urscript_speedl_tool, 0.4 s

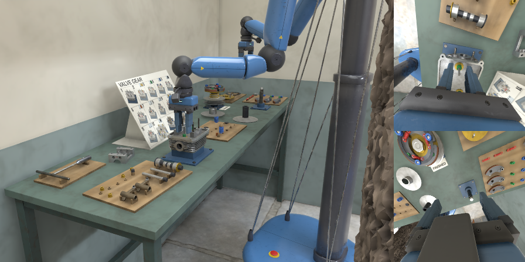R 283 219 2035, 0 100 0, 60 0 80, 94. L -49 363 1191, 0 100 0, -90 0 43, 30. Base. Camera 484, 0 30 95, 100 0 0

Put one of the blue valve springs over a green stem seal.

speedl(in_tool([0.000, 0.000, 0.000, 0.00, 0.00, 0.00]), a=5) # right
rq_move(0) # right
speedl(in_tool([-0.032, -0.002, -0.116, 0.00, 0.00, 0.00]), a=5) # left
rq_move(174) # left
set_base([0.000, 0.000, 0.000])
